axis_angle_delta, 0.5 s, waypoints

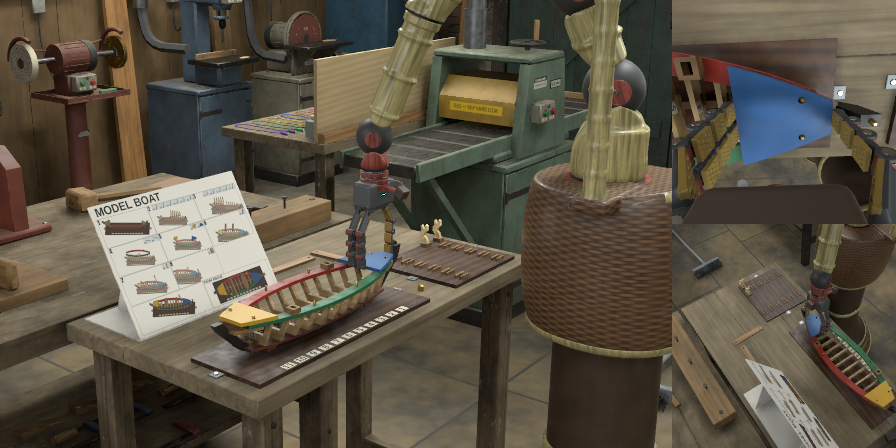R 461 271 102, 1 0 -100, 2 -100 0, 104. Camera -837 1945 828, 62 -73 -29, -77 -64 0

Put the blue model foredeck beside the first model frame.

position: 0.1 0.0 -0.2; rotation: -0.21 0.98 -0.01 0.1; gripper: 11.4
